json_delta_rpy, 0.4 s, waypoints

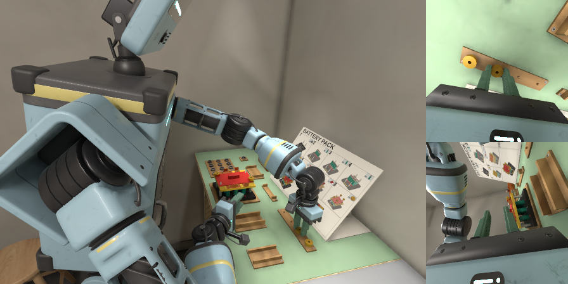R 326 70 131, 60 80 0, 0 0 -100, 28. L 541 30 23, 0 1 -100, -30 95 1, 25. Base. Camera 183 -563 633, 7 91 -40, 100 -8 0

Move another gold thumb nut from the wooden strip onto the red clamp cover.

{"right": {"position": {"x": 0.2, "y": 0.0, "z": 0.1}}, "left": {"position": {"x": -1.3, "y": 0.5, "z": 20.0}, "rotation": {"roll": 0.0, "pitch": 0.0, "yaw": 5.0}, "grip": 0.13}, "base": {"forward": -0.1, "left": 0.0, "turn_left": 0.0}}
